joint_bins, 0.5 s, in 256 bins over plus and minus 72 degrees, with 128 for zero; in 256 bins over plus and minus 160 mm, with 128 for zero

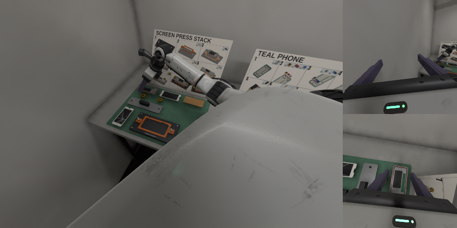R joints 44 34 -24 70 -128 73 -19, 665 -321 36, 49 24 -84, 44 -90 0, 79. L joints 6 44 70 134 -80 89 -4, 361 385 427, 91 -41 -11, -41 -91 0, 128. Torso joints 346. Base. Head -42 52. Camera 125 -50 505, 45 -41 -79, -68 -74 0

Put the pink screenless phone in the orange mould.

127 128 128 127 128 126 127 131 128 128 128 128 128 128 128 255 128 128 128 128 128 128
